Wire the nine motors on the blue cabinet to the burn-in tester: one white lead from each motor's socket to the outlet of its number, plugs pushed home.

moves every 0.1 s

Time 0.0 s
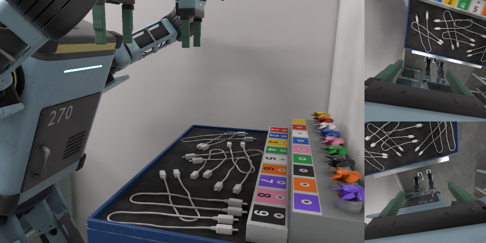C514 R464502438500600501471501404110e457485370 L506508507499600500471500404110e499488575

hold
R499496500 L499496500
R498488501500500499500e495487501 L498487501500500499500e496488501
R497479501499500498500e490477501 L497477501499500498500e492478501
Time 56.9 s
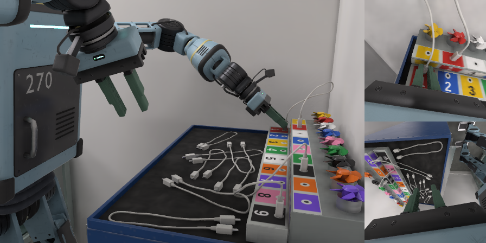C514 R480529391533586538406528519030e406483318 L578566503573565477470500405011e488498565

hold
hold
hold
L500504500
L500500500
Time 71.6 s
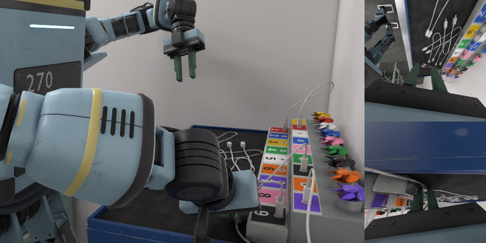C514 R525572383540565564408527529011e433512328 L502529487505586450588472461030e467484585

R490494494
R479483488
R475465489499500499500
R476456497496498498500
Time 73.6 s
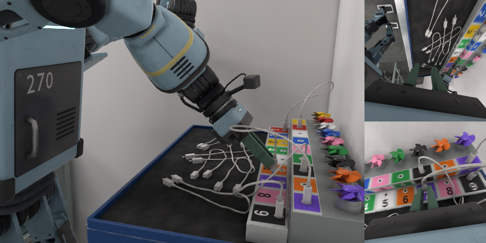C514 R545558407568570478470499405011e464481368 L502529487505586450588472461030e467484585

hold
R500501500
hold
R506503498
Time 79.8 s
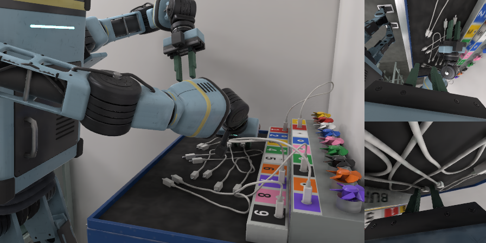C514 R545574486531564571408500540018e468528401 L502529487505586450588472461030e467484585

hold
hold
hold
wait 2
R501489499
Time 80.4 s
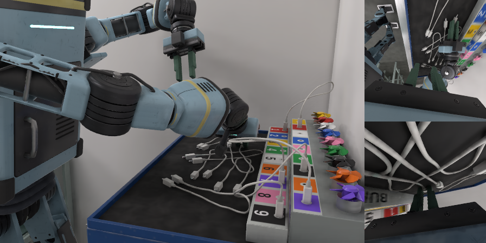C514 R545574486530564571408500540011e468528401 L502529487505586450588472461030e467484585

R502476496497499498500
R504468485490494491500
R506470473482489484500
R509474464477486480500
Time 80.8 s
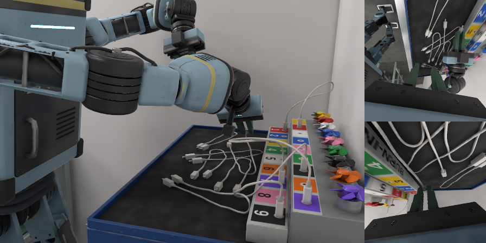C514 R547560478535571561406523527011e470518394 L502528487505586450588472461030e467484585

R511479460473483479500
R511483458471482480500
R511483457470481481500
R511485456468480483500
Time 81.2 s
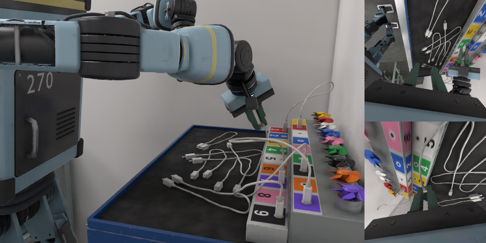C514 R551552459544582537417553483011e471504387 L502529487505586450588472461030e467484585

R511487456467479484500
R511491456466478486500
R511493455465479488500e498477496
R511496454464479490500e497479498
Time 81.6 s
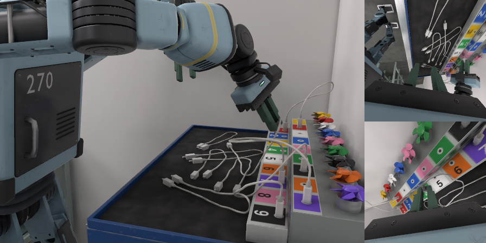C514 R556548439554584509441544433011e470493383 L502529487505586450588472461030e467484585

R511497455464478493500e498484499
R510498458466480495500
R509501463469483497500
R507505474478488498500
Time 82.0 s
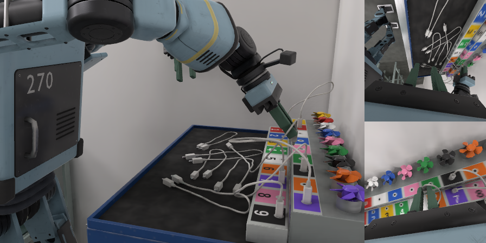C514 R560548422560579484466506406011e470488383 L502529487505586450588472461030e467484585

R503511486488493499500
R501509494494497500500
hold
hold
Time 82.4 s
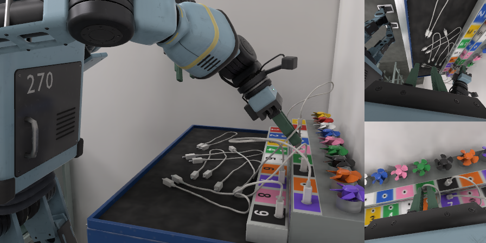C514 R561551419561577480471499404011e470488383 L502529487505586450588472461030e467484585

hold
hold
hold
R504502500501501500500
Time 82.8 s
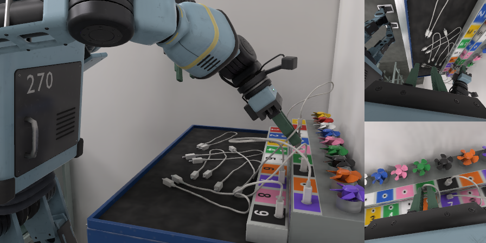C514 R561551419560577480470499405011e470489383 L502529487505586450588472461030e467484585

R508504499
R507505499
R505504499501500499500
R502504499
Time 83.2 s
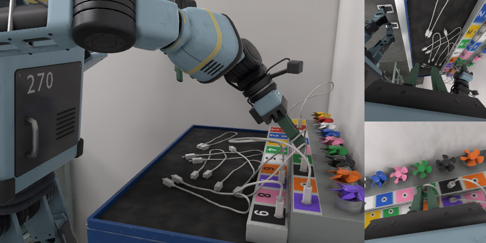C514 R563553419561577481469501405011e470491385 L502529487505586450588472461030e467484585

R501507499
R500509500
R500509500
R500511500
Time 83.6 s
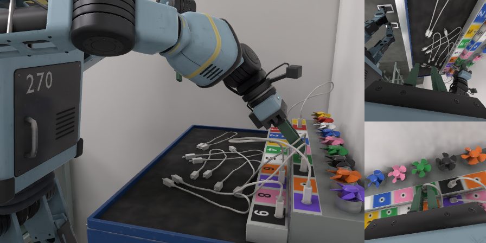C514 R563555419561577481469501405011e470492385 L501528487505586450588472461030e467484585

R500512500
hold
hold
hold
